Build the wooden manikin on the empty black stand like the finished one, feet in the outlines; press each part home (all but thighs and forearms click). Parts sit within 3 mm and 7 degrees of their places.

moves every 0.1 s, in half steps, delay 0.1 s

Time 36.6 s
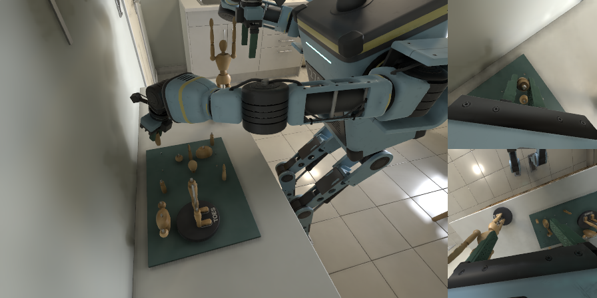C544 R520569438499600501513501401110e508549506 L439626394467592522557501582021e522562341

L539428424502518500500
L541436420500520500500
L543442417500520498500
L545448415500520498500
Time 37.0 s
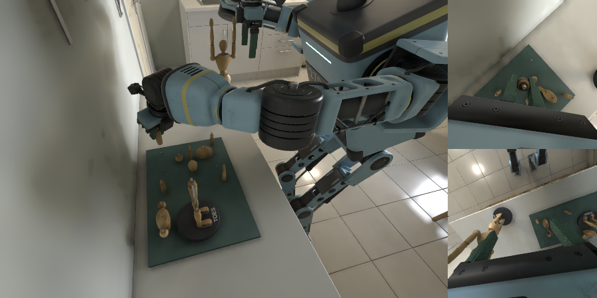C544 R520569438499600501513501401110e508549506 L448612377470591527568500573021e529554320

L548452411500520500500
L552456411500520500500
L554462411500520498500e557488429
L554468409500520498500e558486436
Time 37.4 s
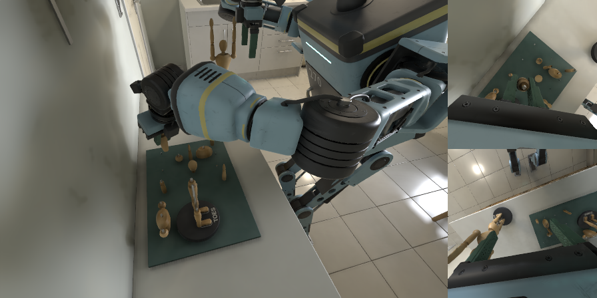C544 R520569438499600501513501401110e508549506 L459602358474591532578500563021e541551304

L554472407500518500500e562492438
L558478407500516500500
L560484410500514498500
L560496414500512498500
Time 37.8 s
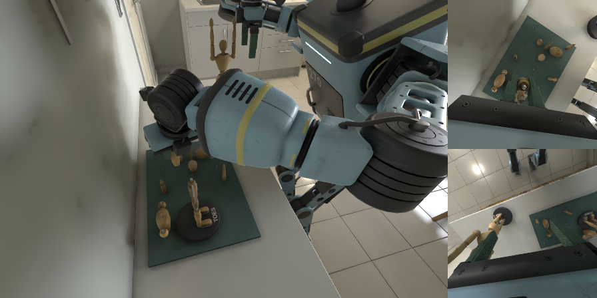C544 R520569438499600501513501401110e508549506 L471597338478591535585500553021e555551291

L555510419
L540534442
L524554465500502500500
L509570487
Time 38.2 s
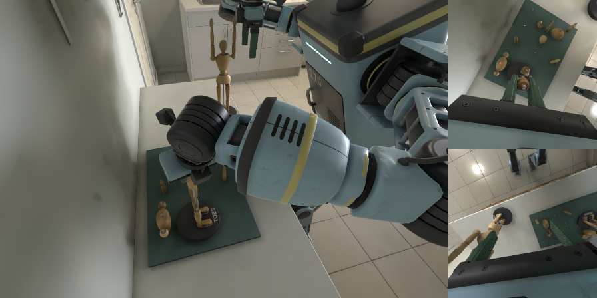C544 R520569438499600501513501401110e508549506 L481603325480591536587500550021e565555284

L500578496
L498570500e494518502
L500554500
L500530500
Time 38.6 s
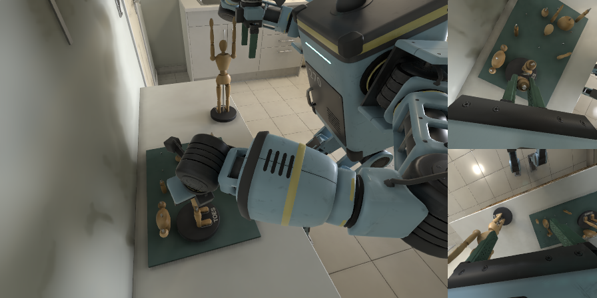C544 R520569438499600501513501401110e508549506 L481617325480591536587500550021e565559283

hold
L500500500
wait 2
L500502500
L502506500
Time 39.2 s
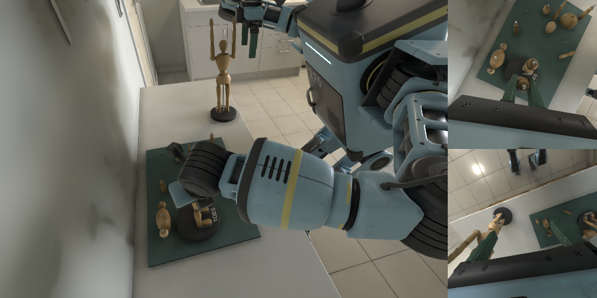C544 R520569438499600501513501401110e508549506 L481619325480591536587500550021e565560283

L502510502
L500512500
L498514500
L500516500
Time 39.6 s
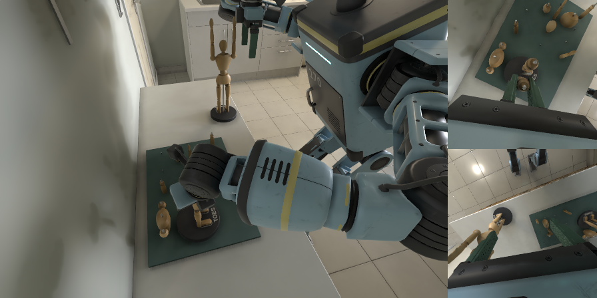C544 R520569438499600501513501401110e508549506 L481621325480591536587500550021e565561283

L500516500
L500514500
hold
hold
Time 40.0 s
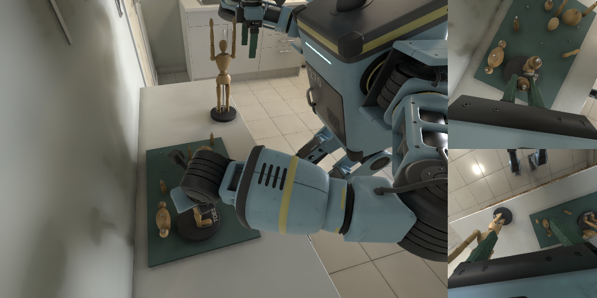C544 R520569438499600501513501401110e508549506 L481624325480591536587500550021e565562284

hold
hold
L500500500500500498513
hold
hold
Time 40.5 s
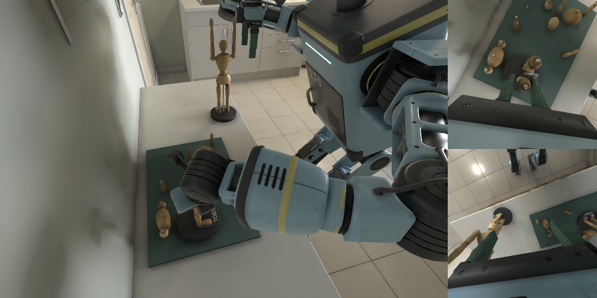C544 R520569438499600501513501401110e508549506 L481624325480591536587499550034e565562284

L500498500
hold
hold
hold
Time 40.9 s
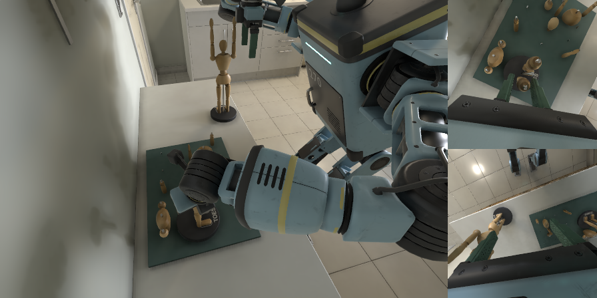C544 R520569438499600501513501401110e508549506 L481624325480591536587499550034e565562284

hold
hold
L500478500
L500454500498500502500
L500434500
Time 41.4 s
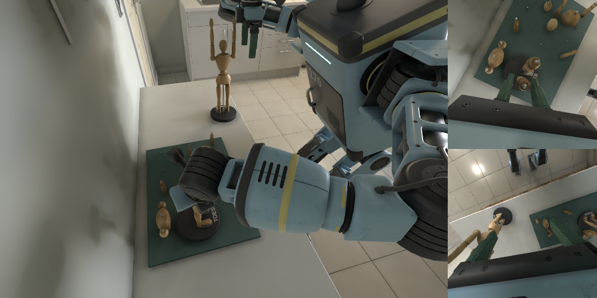C544 R520569438499600501513501401110e508549506 L481621325480591535587499550034e565561284

L502430504500498500500
L499440518500494498500
L498458536496488498520e485474509
L496474564494478496500e475472516
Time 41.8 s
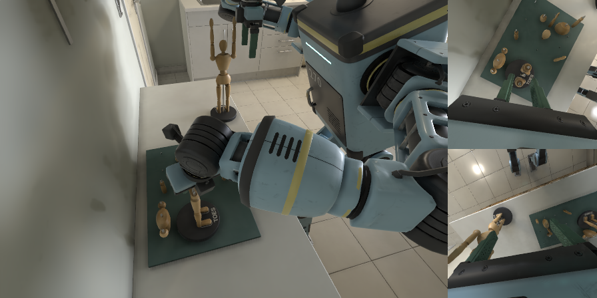C544 R520569438499600501513501401110e508549506 L481607329479592533584500554035e564555284

L497486586492470494500e464472524
L496496592492466494500
L499504586493466492500
L497504578493466492500
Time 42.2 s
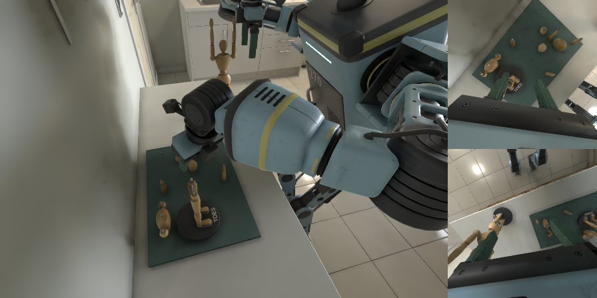C544 R520569438499600501513501401110e508549506 L480605347477595522569500572054e555550290

L497508574495464492500
L499512572495464492500
L500514570495466492500e448480555
L500516568495466492500
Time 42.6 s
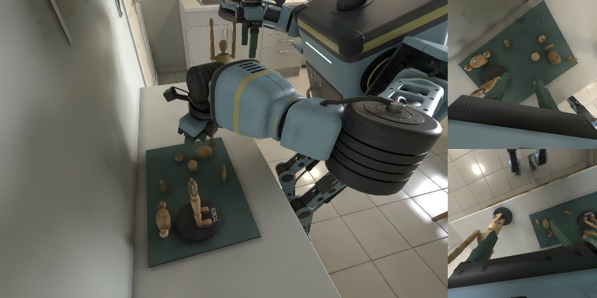C544 R520569438499600501513501401110e508549506 L479608363479597512549500587054e544546301

L500518566497464490500
L500522566497464490500
L500526566497466490500
L500530566499466490500
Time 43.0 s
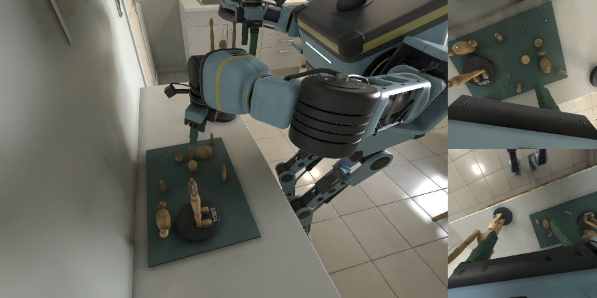C544 R520569438499600501513501401110e508549506 L479611375483598504528501596054e536545311

L502536564499466490500
L502544562499466490500
L500550560501466490500
L500560556501464488500e472530564
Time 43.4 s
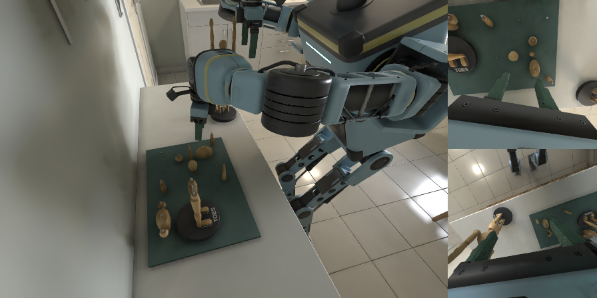C544 R520569438499600501513501401110e508549506 L479621391491600499499501600054e526550328

L501568550501466488500e476534563
L501572540501470492500
L502570526502476494500
L501562512502482494500
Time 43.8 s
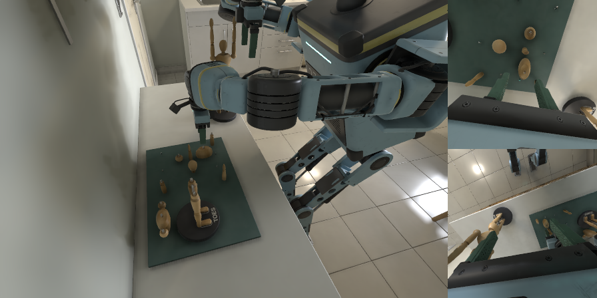C544 R520569438499600501513501401110e508549506 L480636399499600499477501597054e522559339

L500548506502486496500
L502528502
L500510500500498500500
L500500500
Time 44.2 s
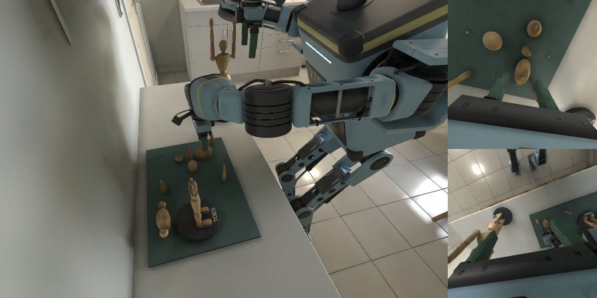C544 R520569438499600501513501401110e508549506 L480643400500600499470501596054e522563341

hold
hold
hold
L500520500
L500540500
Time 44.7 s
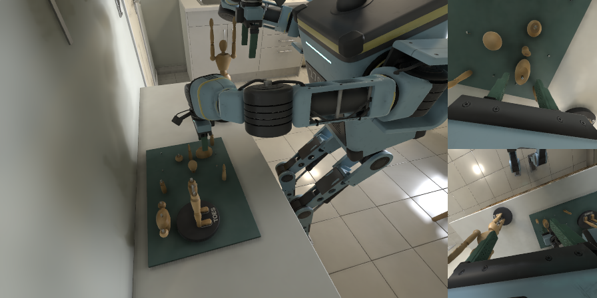C544 R520569438499600501513501401110e508549506 L480644400500600499470501596054e522564341

L502550500
L500546500
L500542500
L500532502
